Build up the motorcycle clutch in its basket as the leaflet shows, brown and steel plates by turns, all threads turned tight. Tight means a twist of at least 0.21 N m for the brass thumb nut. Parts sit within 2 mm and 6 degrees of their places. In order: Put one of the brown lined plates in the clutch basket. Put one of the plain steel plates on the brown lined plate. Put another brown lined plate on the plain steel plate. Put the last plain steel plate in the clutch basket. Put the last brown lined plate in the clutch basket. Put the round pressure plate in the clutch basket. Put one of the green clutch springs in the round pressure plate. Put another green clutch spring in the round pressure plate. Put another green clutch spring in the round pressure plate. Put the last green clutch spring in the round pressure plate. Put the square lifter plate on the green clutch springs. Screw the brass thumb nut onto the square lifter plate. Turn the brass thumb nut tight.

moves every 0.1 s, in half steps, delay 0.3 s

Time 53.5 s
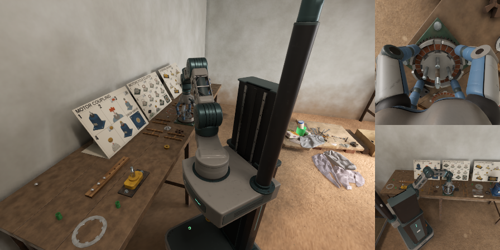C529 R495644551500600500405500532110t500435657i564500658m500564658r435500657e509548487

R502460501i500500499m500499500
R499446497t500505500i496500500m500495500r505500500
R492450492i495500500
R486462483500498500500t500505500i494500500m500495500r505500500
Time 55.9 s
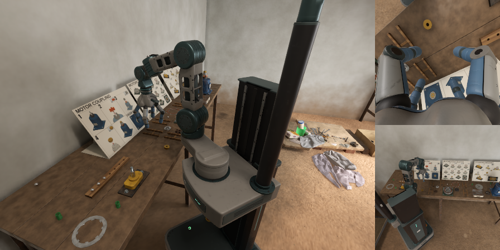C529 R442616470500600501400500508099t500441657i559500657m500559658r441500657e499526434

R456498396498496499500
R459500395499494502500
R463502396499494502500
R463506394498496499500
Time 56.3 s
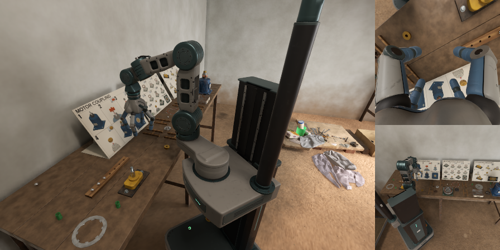C529 R432615448500600501400500505099t500441657i559500657m500559658r441500657e498526429

R464508392498494499500
R469510392
R472514394499494502500
R473518392499492502500
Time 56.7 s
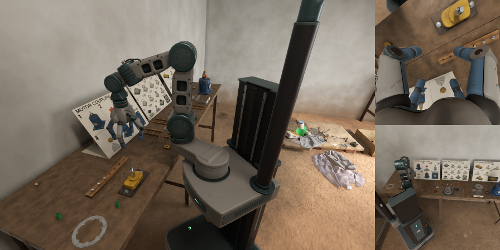C529 R425616425500600501400500502099t500441657i559500657m500559658r441500657e492526423

R475520393498492499500
R478522392498492499500
R480526393499490502500
R481528393499490502500
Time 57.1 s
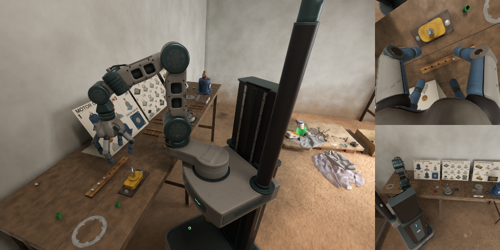C529 R419620403500600501400500497099t500441657i559500657m500559658r441500657e484526416

R486530393498490499500
R488534394498490499500e450508450
R488536394499490502500
R488536399499490502500
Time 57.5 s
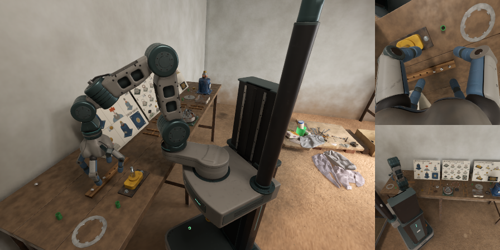C529 R416625383500600501400500491099t500441657i559500657m500559658r441500657e476526408

R490536404499490502500
R494536414497490501500
R496530430497492501500
R495524447499494502500
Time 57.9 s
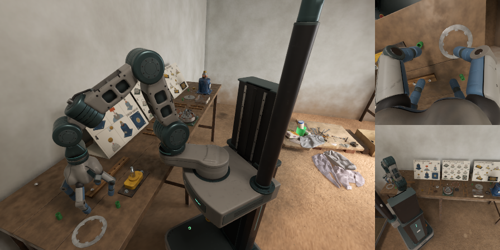C529 R413633360500600501401501484099t500441657i559500657m500559658r441500657e465528395

R497518468499496502500
R499512482
R499506493498498499500
hold
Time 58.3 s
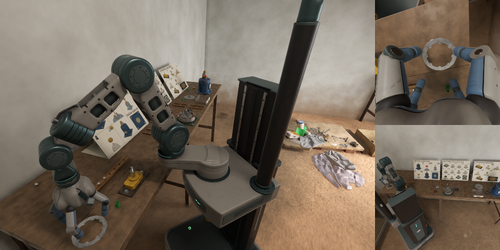C529 R412639346500600501402500478099t500441657i559500657m500559658r441500657e459532382

R500500500500500500500
hold
R502502501
R501510503
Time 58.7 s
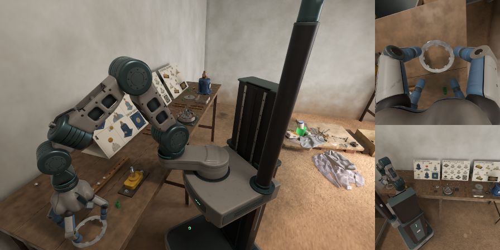C529 R412640345500600500403500478099t500441657i559500657m500559658r441500657e458532382

R501522503500502500500
R501536503500504500500
R502544501500504500500
R500540500
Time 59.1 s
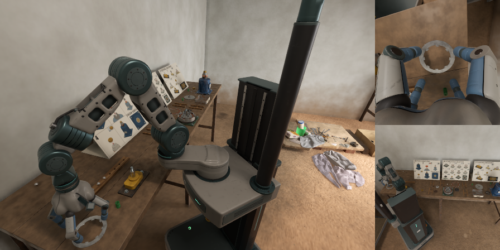C529 R413642345500600500402500478099t500441657i559500657m500559658r441500657e457533381

R500532500
R500522500
R500514500
hold
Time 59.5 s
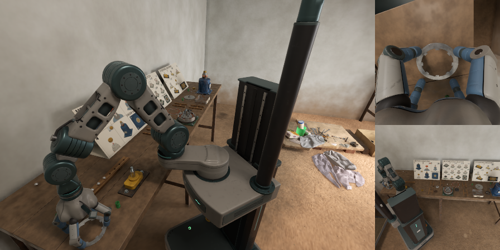C529 R413651345500600500402500480099t500441657i559500657m500559658r441500657e453536378

hold
Rt500501500i499500500m500499500r501500500
Rt500512500i488500500m500488500r512500500
hold
Rt500511500i489500500m500489500r511500500
Rt500503499i494500499m500494499r506500499
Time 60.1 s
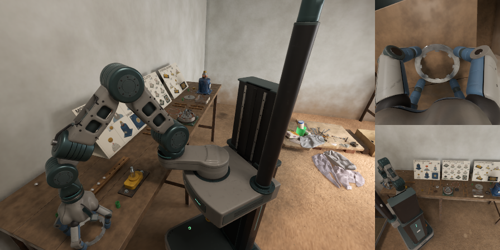C529 R413652345500600500402500480099t500441657i559500657m500559658r441500658e453536377

Rt500508498i486500497m500487497r513500497
Rt500512498i480500496m500481496r519500496
Rt500513498m500481496
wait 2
R499492502
R499480502
R498462504
R497448507
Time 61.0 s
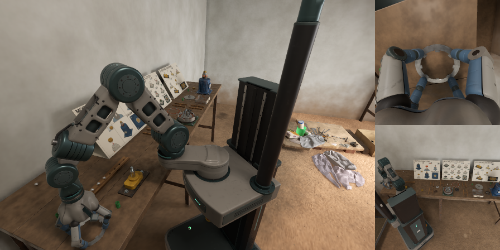C529 R413652345500600500402500480085t500448657i552500657m500552658r448500658e453536378

R487442525
R477442547
R466448568
R458456580500502500500
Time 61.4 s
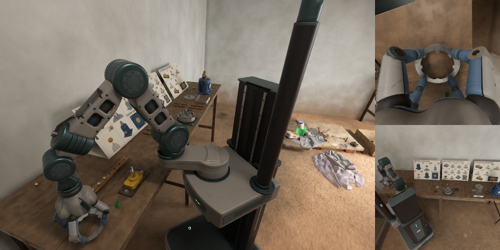C529 R412643347500600500402500480085t500448657i552500657m500552658r448500658e457533382

R456460585
R454464589
R454466589
R454468589e490506543
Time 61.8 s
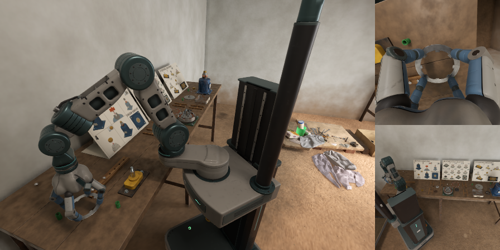C529 R404633361500600500402500480085t500448657i552500657m500552658r448500658e459531393

R454468589e486508542
R455470587e484508537
R458474580
R462478571
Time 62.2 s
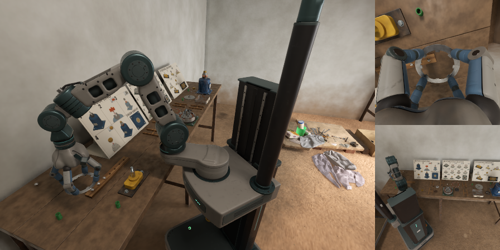C529 R394626380500600500402500480085t500448657i552500657m500552658r448500658e457531402

R470480559
R476484544
R484490530
R489494519
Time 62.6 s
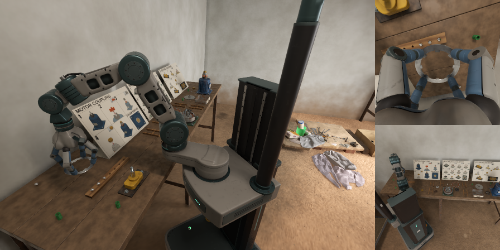C529 R386620397500600499402500480085t500448657i552500657m500552658r448500658e454533408

hold
hold
hold
hold
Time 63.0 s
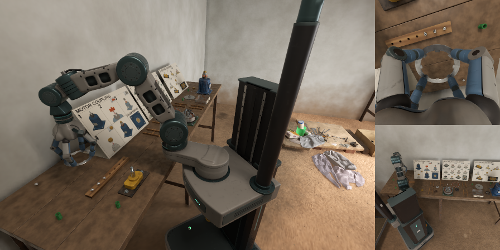C529 R383618403500600500402500481085t500448657i552500657m500552658r448500658e452534410

hold
B496500505
B489500513
B480500523
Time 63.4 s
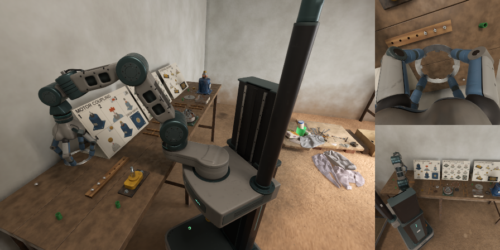C529 R383618403500600500402500481085t500448657i552500657m500552658r448500658e452534409

B472499533
R503498499500498500500 B465499543
B459498550
B452497556
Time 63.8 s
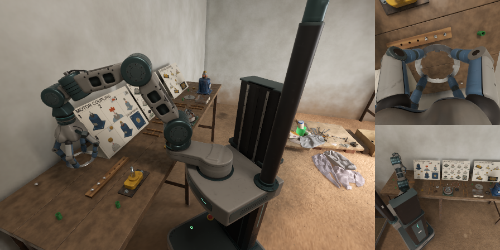C529 R390618397500600500403500475085t500448657i552500657m500552658r448500658e459534408

R500498500 B446497562
B441496566
R500500500 B438496572
B434495575
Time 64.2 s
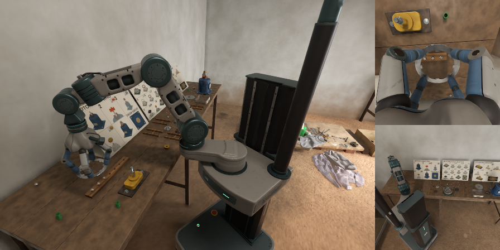C529 R411618383500600500409500458085t500448657i552500657m500552658r448500658e477534406

B432495577
B430495579
B430495579
B431495579
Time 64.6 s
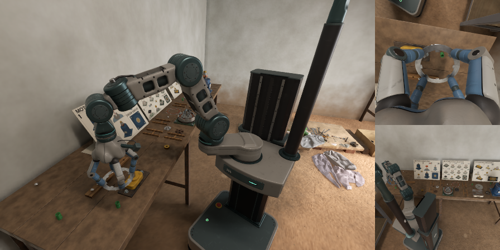C529 R443618370500600500422500438085t500448657i552500657m500552658r448500658e502534408

B433495577
B435495574
B438495570
B442496565
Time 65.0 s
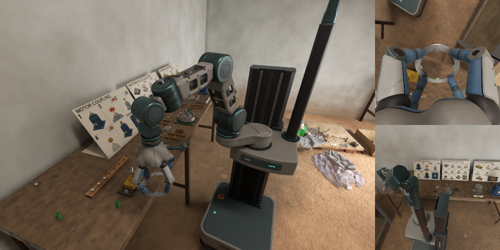C529 R480618366500600500439500421085t500448657i552500657m500552658r448500658e527534416

B447496558
R497500501 B453497552
B460497544
B467498536
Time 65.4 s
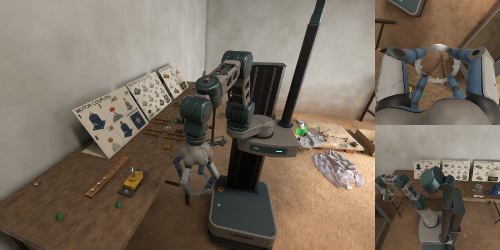C529 R510618369500600500456500410085t500448657i552500657m500552658r448500658e547534429

B475498527
R498500499 B482499518
B490499509
R497500501 B495499503
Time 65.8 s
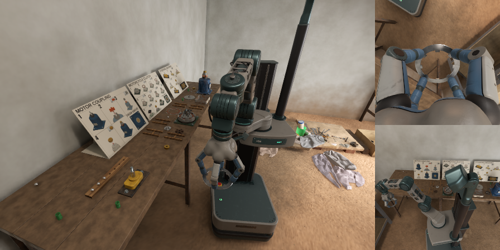C529 R527618374500600500468500405085t500448657i552500657m500552658r448500658e557534437

B489499501
B476499502
B462499498
B452500494
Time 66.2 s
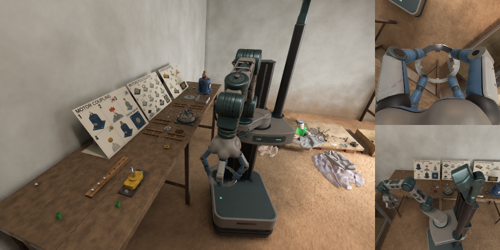C529 R530619377500600500469500405085t500448657i552500657m500552658r448500658e558534441

B445500493
B441500494
B440500495
B443501494
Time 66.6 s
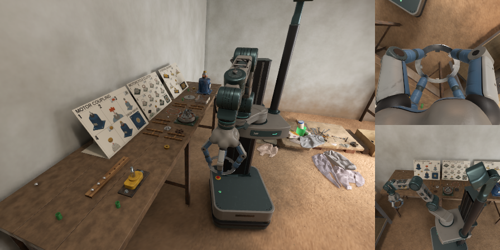C529 R531618397500600500470500405085t500448657i552500657m500552658r448500658e559534461

B450501494
B460501496
B473501498
B487501498
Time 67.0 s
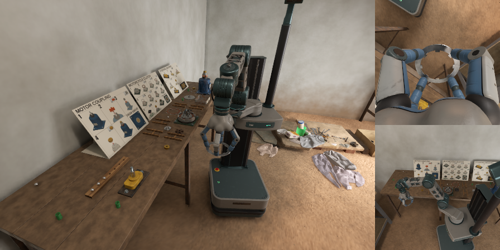C529 R531618422500600500469500405085t500448657i552500657m500552658r448500658e560534486

B493501495
B487501487
B475501473
R497496507500502500500 B463502458
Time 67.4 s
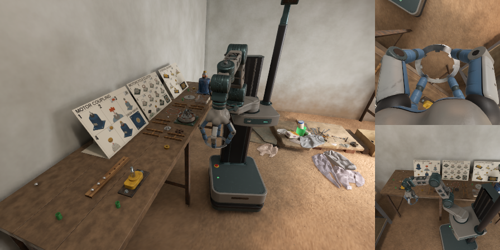C529 R530618431500600500468500405085t500448657i552500657m500552658r448500658e559534494

R496498505 B453503446
B445504438
B440504433
R501498503 B437505430
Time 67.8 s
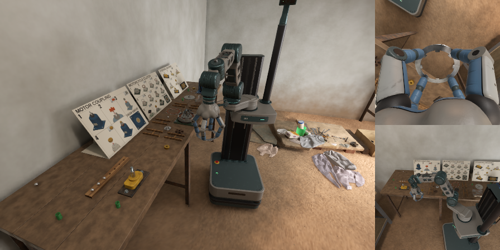C529 R517618456500600501457501410085t500448657i552500657m500552658r448500658e553534515

B436505429
B438504433
B443504439
B450503445
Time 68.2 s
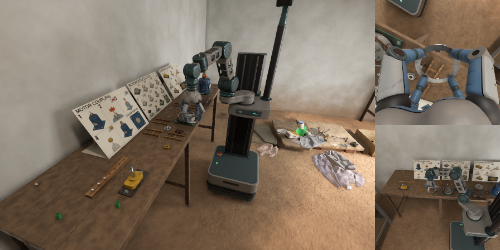C529 R500618505500600500438500421085t500448657i552500657m500552658r448500658e548534555

B459503455
B469502468
R500500496 B481501482
R501500494 B493501495
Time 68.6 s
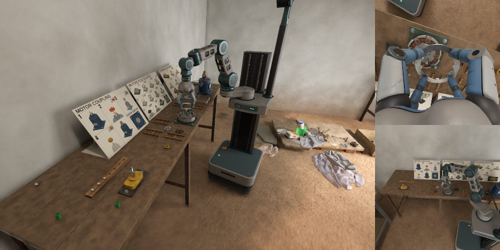C529 R495618547500600500425500433085t500448657i552500657m500552658r448500658e551534587

hold
hold
hold
hold
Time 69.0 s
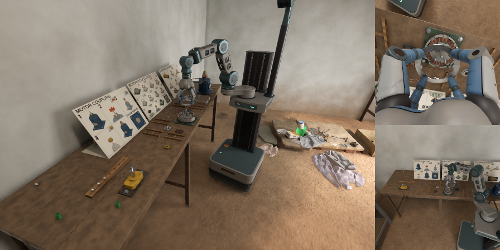C529 R495618554500600500424500435085t500448657i552500657m500552658r448500658e553534593

hold
hold
hold
hold
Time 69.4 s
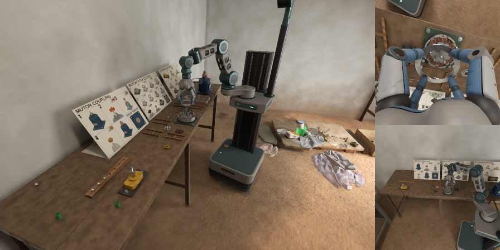C529 R495618554500600500423500436085t500448657i552500657m500552658r448500658e553534593

B500500500
R501506494500508500500
R501514487500516500500
R500526485500526500500
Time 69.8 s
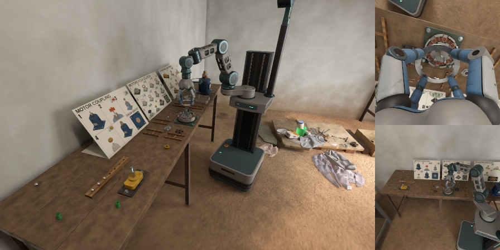C529 R495618554500600500423500436085t500448657i552500657m500552658r448500658e552534593

R499536487500532500500
R501550492500526500500
R502558496499514502500
R500558500
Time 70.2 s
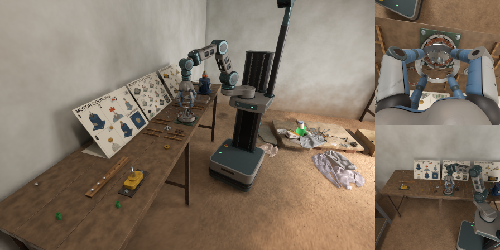C529 R495623552500600500413500450085t500448657i552500657m500552658r448500658e551535590

R500550500
R500538500500500500500
R500522500
R502510501
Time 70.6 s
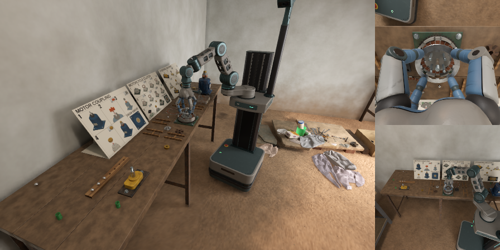C529 R495635551500600500410500456085t500448657i552500657m500552658r448500658e548538588

hold
hold
hold
R500502500
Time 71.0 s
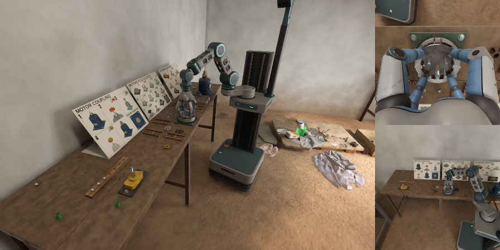C529 R495638551500600500410500456085t500448657i552500657m500552658r448500658e547538587

R500504500
R500506500
R500506500
R500506500
R500508500
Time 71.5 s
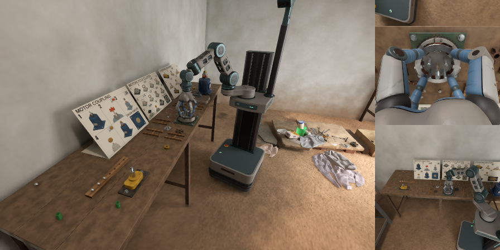C529 R495639551500600500410500456085t500448657i552500657m500552658r448500658e547539587

R500508500
R500510500
R500510500
R500510500
